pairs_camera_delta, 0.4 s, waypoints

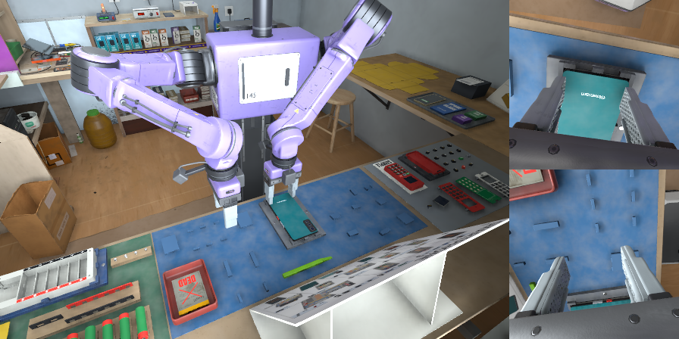R -70 103 677, 0 78 62, -41 -57 71, 61. L 77 76 828, 0 78 62, 92 -25 31, 64. Base. Camera 618, 0 -78 -62

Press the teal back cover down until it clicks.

R: position x=+0 y=+0 z=+0 rotation rx=-0.2 ry=+0.2 rz=+0.2 | L: position x=+22 y=+30 z=-36 rotation rx=+0.1 ry=-0.4 rz=+0.4 grip=-20 | base forward=+0 left=+0 turn_left=+0.0
